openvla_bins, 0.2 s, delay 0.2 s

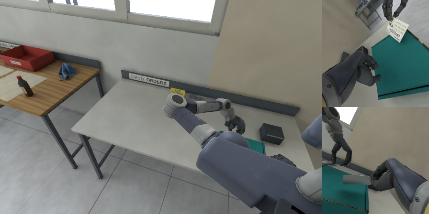R 568 268 842, 5 -9 100, 32 -94 -10, 0, tips 16 38 123, 21 49 124, 4 51 124, -13 47 122, -27 49 109. L 446 162 1000, 3 73 69, -98 -12 17, 22, tips 15 -28 124, 21 -65 126, 4 -65 125, -13 -66 122, -27 -68 109. Base. Camera 923, 4 -75 -66

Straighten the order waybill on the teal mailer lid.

125 125 132 129 129 132 1 128 128 128 128 127 128 128 128 128 128 128 128 128 128 128 128 128 128 128 128 128 60 128 128 128 128 128 128 128 128 128 128 128 128 128 128 128 128 128 128
